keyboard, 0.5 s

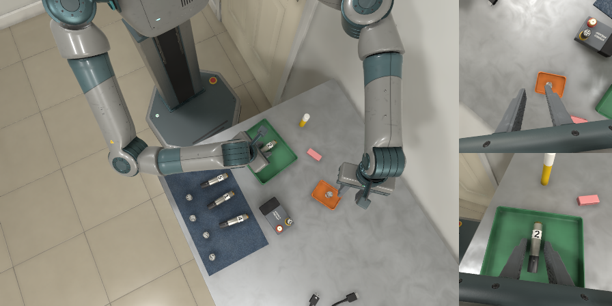R 118 1005 284, 40 87 29, 59 0 -81, 36. L 357 891 111, 7 98 -16, -95 12 28, 39. Camera 1906, 0 97 26, 100 0 0

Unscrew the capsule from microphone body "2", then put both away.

R> a5 r23 s3 z3
